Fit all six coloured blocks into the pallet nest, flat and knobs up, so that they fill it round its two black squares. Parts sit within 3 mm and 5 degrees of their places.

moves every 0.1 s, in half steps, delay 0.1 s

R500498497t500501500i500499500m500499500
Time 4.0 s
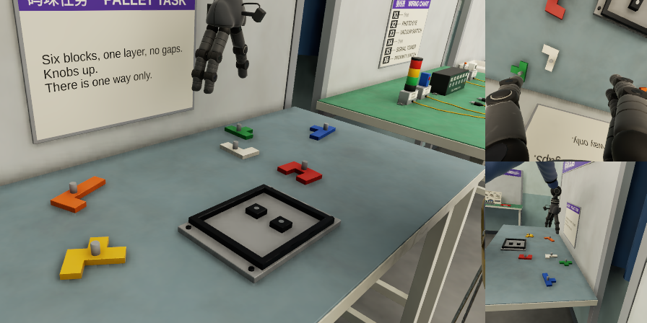C524 R492551485500600500452500412152t500408677i515590678m485590678e589436527

R510498505500498500500t500509500i500491500m500491500
R525502515500492500500t500512500i500488500m500488500
R541504527500486500500t500511499i500489499m500489499
R552506539500484500500t500508499i500490499m500490499
R561508545500482500500t500507500i500489500m500489500e558504536
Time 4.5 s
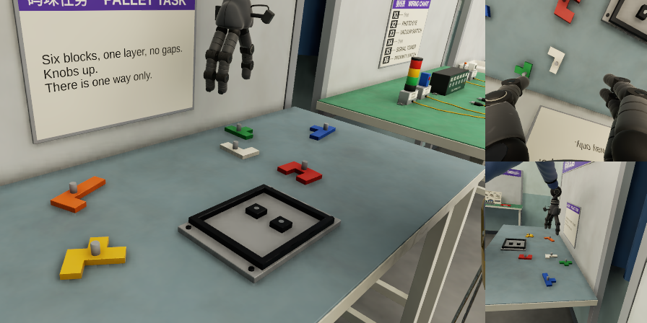C524 R498552489500600500459500409133t500421677i515577678m485577678e594436531

R561510545500480500500t500506500i500488500m500488500
R559510543500480500500t500506500i500488500m500488500
R561512545501480499500t500507500i500488500m500488500
R561510545501480499500t500508500i500488500m500488500e558510531
R561510545501480499500t500508500i500488500m500488500e560510529
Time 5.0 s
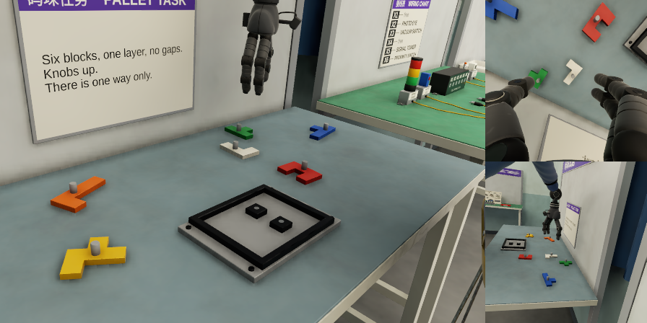C524 R516556503500600500478500402102t500433677i515557678m485557678e614438542

R562512543501480499500t500509500i500488500m500488500e561514531
R561514545500480500500t500509500i500488500m500488500e563518529
R561514545500480500500t500510500i500488500m500488500
R561514545501482499500t500510500i500488500m500488500
R559514543501482499500t500510500i500488500m500488500
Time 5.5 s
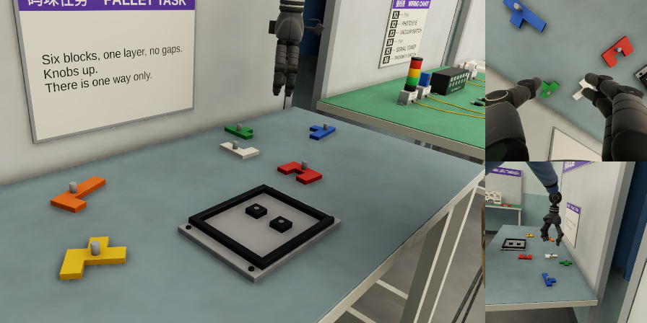C524 R531560515500600499495499400073t500445677i515541678m485541678e629441548

R559516543501480499500t500512500i500488500m500488500e561522525
R559518543501480499500t500512500i500489500m500489500e561522522
R559520543501480499500t500512500i500495500m500495500e561528522
R559522543501480499500t500512500i500496500m500496500e566534524
R556522543503480500500t500512500e563534521
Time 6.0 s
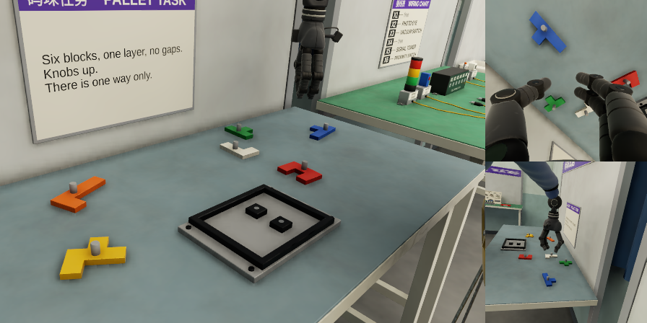C524 R547566527500600499514499401042t500463677i515527678m485527678e646448554

R556524543503480500500t500503499i500496499m500496499e562536519
R555528542501480499500t500511496i500489497m500489497e559540519
R555534539501482499500t500504499i500498499m500498499e558558525
R552538539501482499500t500512497i500494498m500494498e560576529
R547544533500482500500t500498502i500506502m500506502e550568522
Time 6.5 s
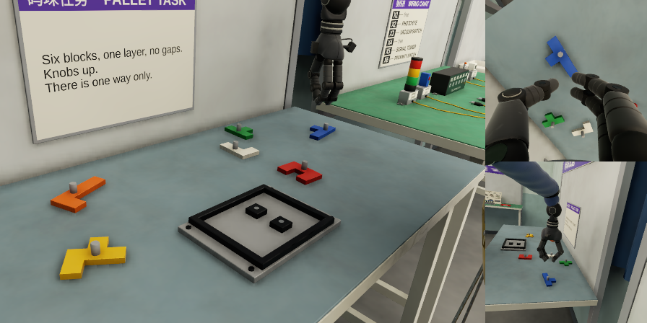C524 R563575540500600500533500406021t500476675i515520676m485520676e666463561

R537550526501486499500t500497502
R522542515503492500500
R511532506501496499500
R506518500
hold
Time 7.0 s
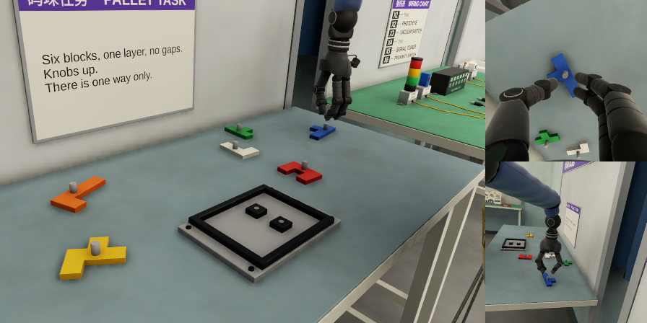C524 R569585544501600500540500408028t500474676i515525678m485525678e671470563

hold
R500496497
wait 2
R499494496
R500494494
hold
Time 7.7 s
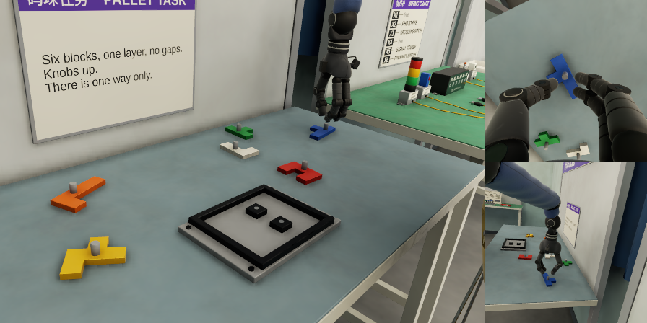C524 R569586544501600500540500408028t500474677i515525678m485525678e670471563

hold
R500500497t500501500i500499500m500499500
R497512500t500505500i500495500m500495500e502524509
R494526503500500503500e500542511
R496536501t500505500i500495500m500495500e498536510
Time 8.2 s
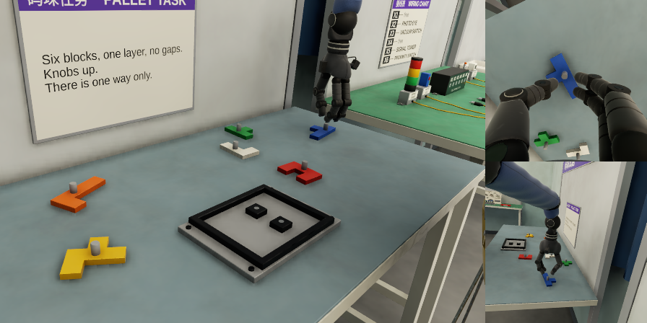C524 R568587544500600500540500408026t500475677i515524678m485524678e670472564

R499534499t500505500i500495500m500495500e498524507
R500520497t500505500i500495500m500495500
R502508496t500505500i500495500m500495500
R500500497t500505500i500495500m500495500
R500498497t500505500i500495500m500495500
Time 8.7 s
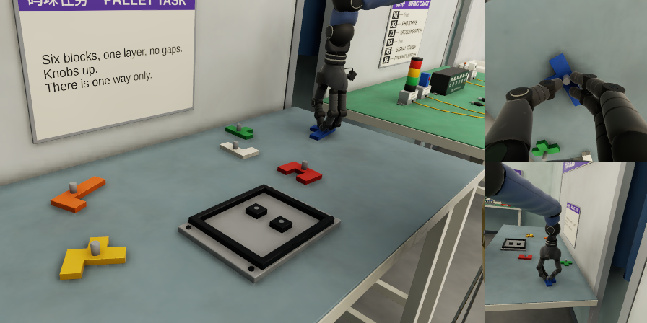C524 R568594544500600500540500408010t500483677i515516678m485516678e669477565

Rt500499500i500499500m500495500
Rm500494500
Rt500502499i500497499m500499500
Rt500507498i500495498m500499498
Rt500509497i500493497m500497497
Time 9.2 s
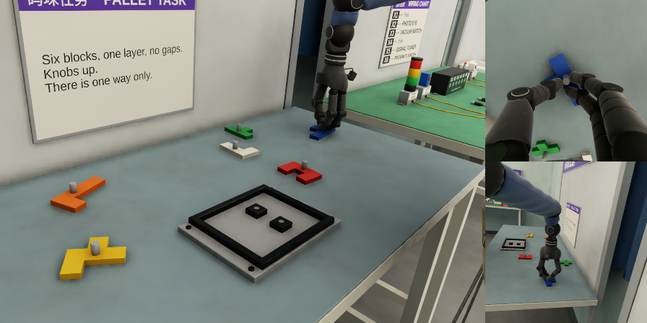C524 R568594544499600500540500408006t500484677i515515679m485509678e669477565

Rt500509497i500492497m500496498
Ri500491497
hold
hold
hold
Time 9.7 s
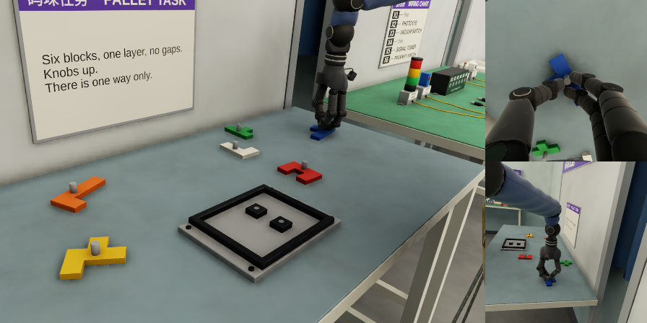C524 R568594544499600500540500408001t500487676i515515679m485505676e669477565

hold
R503498497
hold
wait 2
R500480497
R500460494
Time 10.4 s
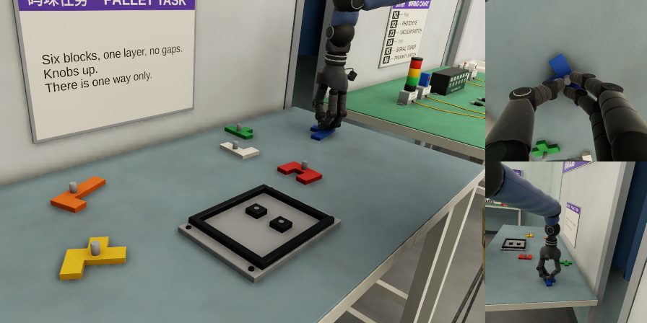C524 R568594544499600500540500408001t500487676i515515679m485505676e669477565

R495438477500494500500
R488430454501486499500
R476446421500476497500e455452490
R467470394500468497500e431448487
R464488381500462497500e416452485
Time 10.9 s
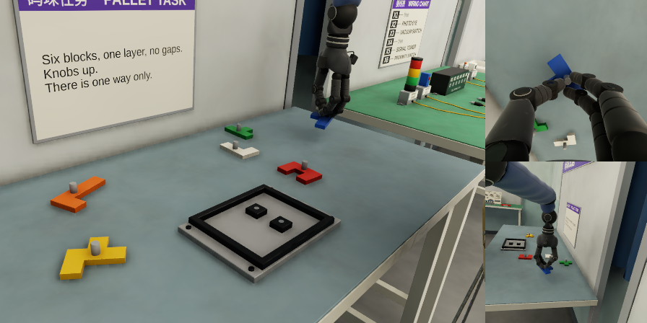C524 R564581532500600500552500414000t500487676i515515679m485505676e666470563

R464496378499462499500e409460484
R465498377496462498500e406462481
R465498377496462498500e402466476
R464498375497462500500t500505498i500489496e396470470
R462498377497462500500e395472466
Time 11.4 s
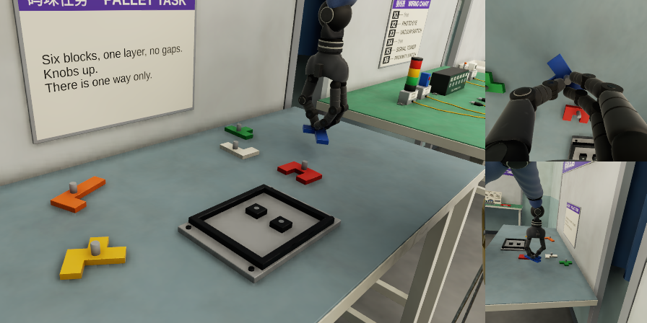C524 R554580501502600501578499437000t500488676i515515679m485505676e639456558

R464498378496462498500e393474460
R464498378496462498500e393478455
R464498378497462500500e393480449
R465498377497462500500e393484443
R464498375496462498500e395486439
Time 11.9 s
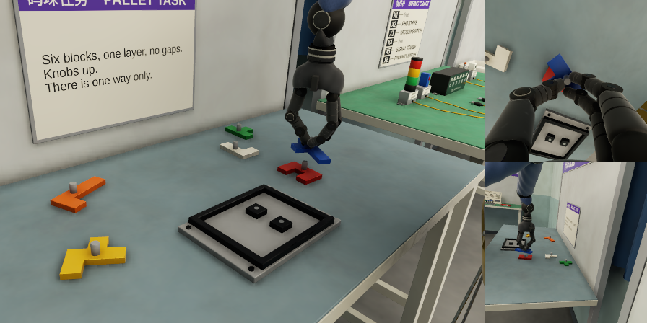C524 R544580469503600501595497468000t500487676i515515679m485505676e607447544

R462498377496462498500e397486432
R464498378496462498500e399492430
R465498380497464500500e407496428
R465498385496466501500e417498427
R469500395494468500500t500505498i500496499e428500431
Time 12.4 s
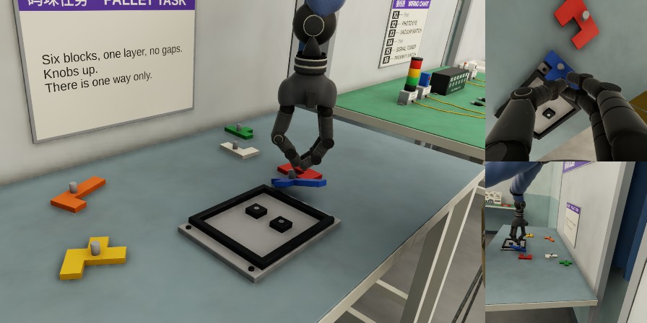C524 R534580438504600501600496502000t500491675i515507676m485505676e578442523

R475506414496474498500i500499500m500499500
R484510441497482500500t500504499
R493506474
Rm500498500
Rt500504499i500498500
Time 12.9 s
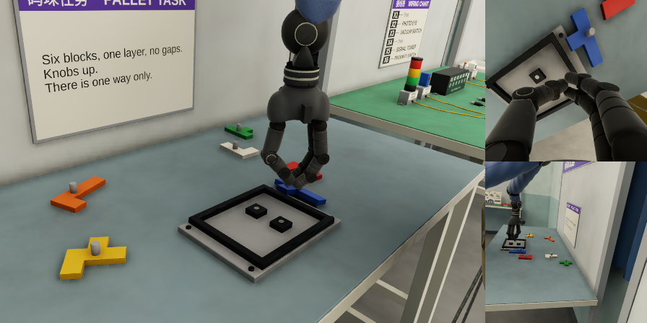C524 R529582423505600499598495519000t500492675i515506676m485506676e563442510

R503498500t500503499i500499500
R505498512498500504500t500496500i500505501m500505500
R512498530494498508500t500486501i500513501m500514501
R522498553489498515500t500482501i500518501m500518501
R527498568487498518500i500514501m500515501e599518604
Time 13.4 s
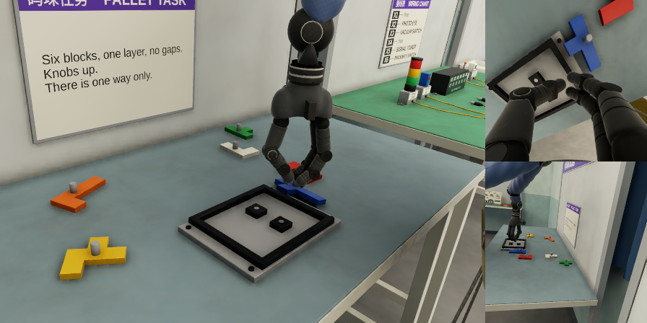C524 R531582429499600495598502520013t500481676i515517677m485517677e572444521

R527500570485498519500e614512599
R526502566487498518500
R522510556489498515500
R515522543492498512500
R509526524497498508500
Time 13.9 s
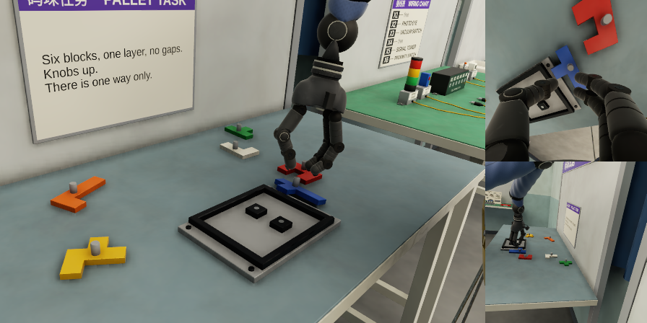C524 R537584445485598484596518521028t500474676i515524678m485525678e594450540

R505522509498500504500
R503510500
R501502499
hold
hold
R499508496500498500500t500502500i500497500m500497500e497504500
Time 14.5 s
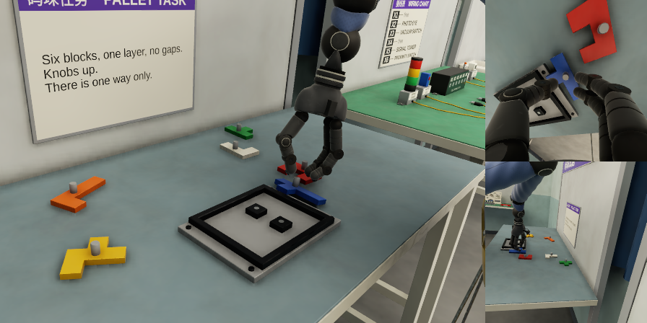C524 R538588447482597483596521521028t500474676i515525678m485525678e599456546

R496518493t500504500i500495500m500495500
R495522491
R496520493t500504500i500495500m500495500
R497512494t500504500i500495500m500495500
R499504496i500495500m500495500
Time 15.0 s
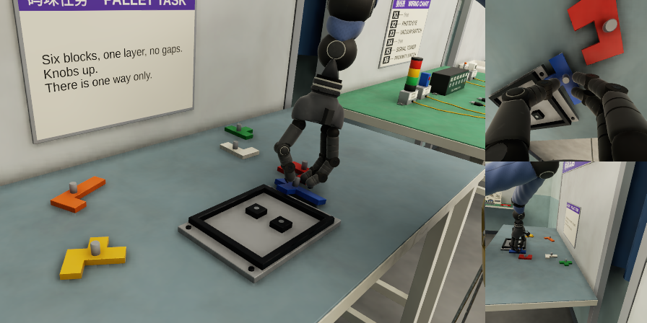C524 R537593446483597483595521522019t500478676i515520678m485520678e596459545

R500500497t500504500i500495500m500495500
R500500497t500504500i500495500m500495500
Ri500495500m500495500
R500498497501500499500t500501501i500499500m500495500
Rt500499500i500500499m500495500
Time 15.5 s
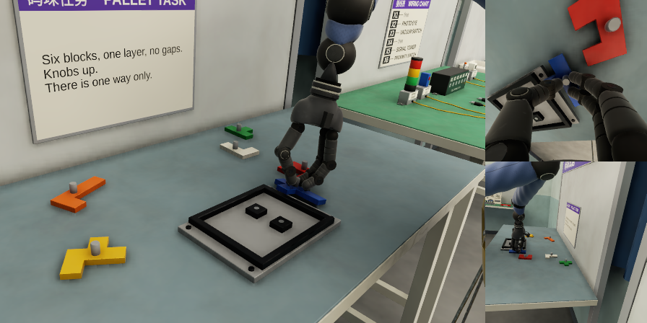C524 R536594446483597483595521522007t500483676i515514679m485512678e594459545

Rm500495500
Rt500503499i500496499m500499499
Rt500506498i500493498m500498498
Rt500505499i500494499m500500499
hold
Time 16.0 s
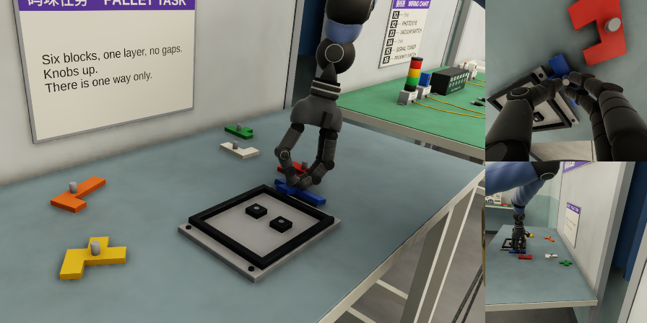C524 R536594446483597483595520522004t500484676i515513678m485508677e594459545

hold
R500478497i500495498
R499458493t500505498i500494498
R494438470506500495500m500499500e489444464
R488432446510502488500i500493498e448426426
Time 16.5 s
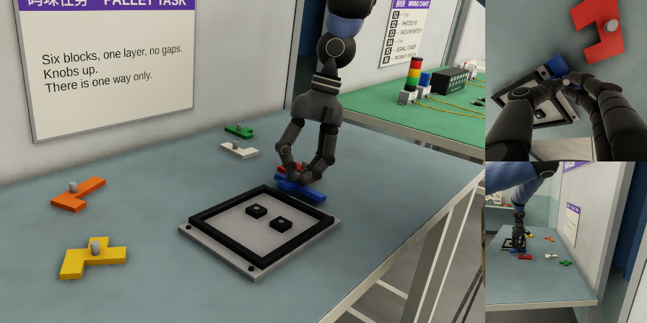C524 R536588445483597483596520522003t500485676i515513679m485507677e594453542

R476452421515504481500t500506498m500498499e400460410
R472480408518504478500i500492497m500498499e366514411
R474500413518502478500t500507497e368530410
R480508426516502482500i500491496
R489516450509502489500
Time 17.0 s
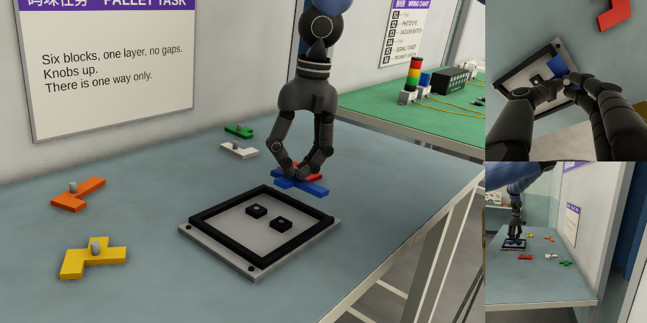C524 R530581426500600498598500520001t500485676i515513679m485505676e564450516

R495520472
R500518492500500500500
hold
hold
hold
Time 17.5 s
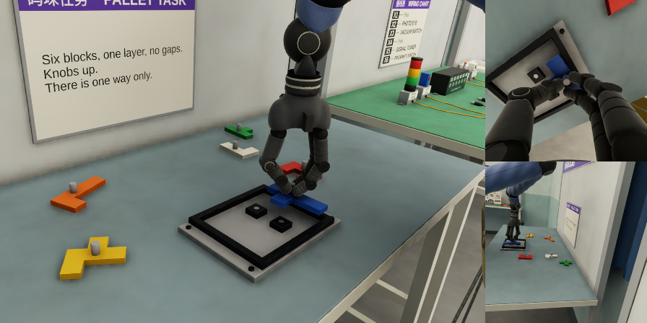C524 R529585421504600500598496520001t500486676i515513679m485505676e559452512

hold
R500500497501504499500
R497504497503510497500
R497506497502510496500
R500508497
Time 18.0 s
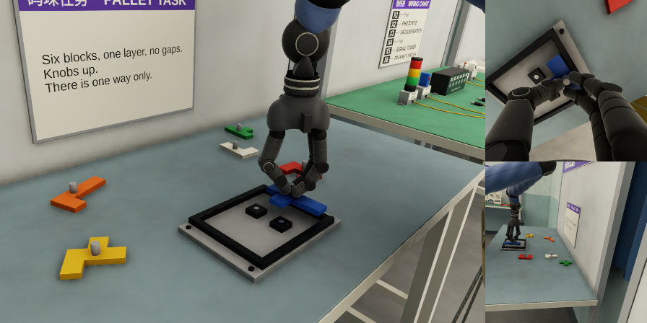C524 R528585421505600501599495516001t500486676i515513679m485505676e558452511

R501508499
R501508499
R500508497
R502508496
R502508496
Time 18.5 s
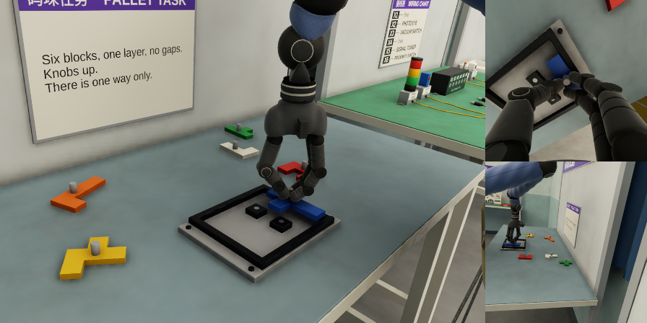C524 R528588421506600501599494514001t500486676i515513679m485505676e556455511

R501508499
R501508499
R503508497t500505498i500490496
R503506497
hold
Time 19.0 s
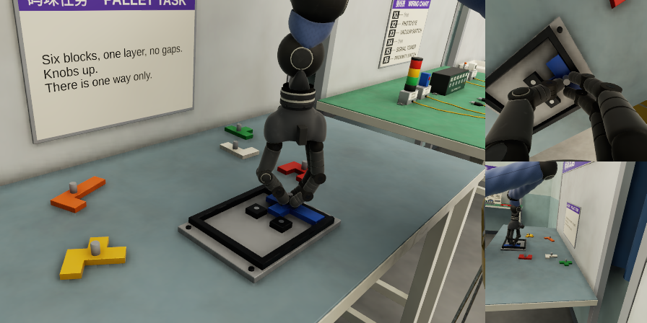C524 R528591421506600501599494514001t500486676i515513679m485505676e555457511

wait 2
R500498497
Rt500504499i500494498
R500500497t500501500i500498500
Rt500499500i500501500m500501500
Rt500497500i500502500m500503500
R500494497t500496500i500503499m500504500
R500478497t500494500i500506499m500508500e510482499
R504462507t500489500i500511499m500515501
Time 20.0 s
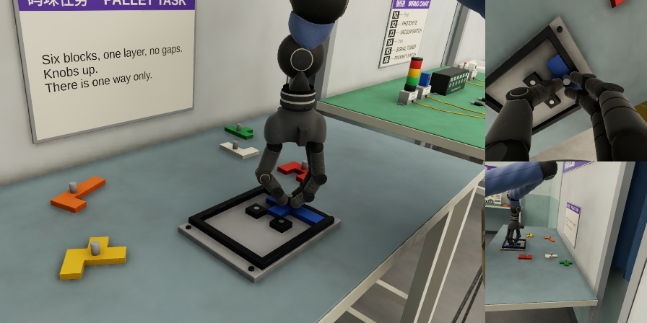C524 R528591421506600501599494514007t500482676i515516678m485508676e555457511

R513452532501494501500t500492500i500509500m500514502
R522456562500488503500i500505500m500511502
R529474590500484503500
R535490609500480503500e600500593
R536498616500478503500e608506593
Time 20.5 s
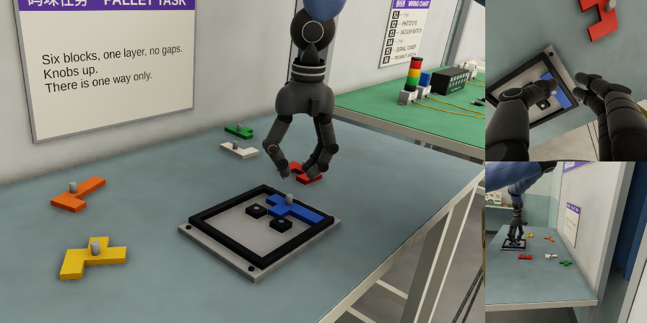C524 R534582436504600501597496524028t500473676i515525678m485524678e569450522

R537498613500478503500m500501500e611510588
R534500605500480503500e606516579
R529504590500484503500e594522566
R521516570503488503500e567528549
R515528549503490500500e540530534
